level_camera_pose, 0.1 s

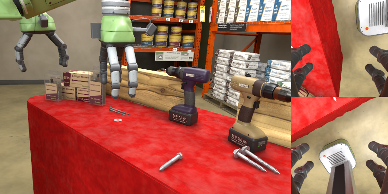R -60 118 532, 2 100 4, 35 3 -94, 101, tips 18 -59 147, 18 57 147, -18 57 147, -18 -57 147. L -305 108 721, 7 100 5, -83 8 -56, 100, tips 18 59 147, 18 -57 147, -18 -57 147, -18 57 147. Camera 382, 1 26 96, 100 -5 0
R485530383502600504535503406101t500500500i500500500m500500500r500500500 L424527430507600505417508444100t500500500i500500500m500500500r500500500

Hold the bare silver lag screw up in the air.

R491530386503600505540503409086t500505500i500488500m500488500r500512500 L431527438510599510410514458087t500495500i500511500m500511500r500489500
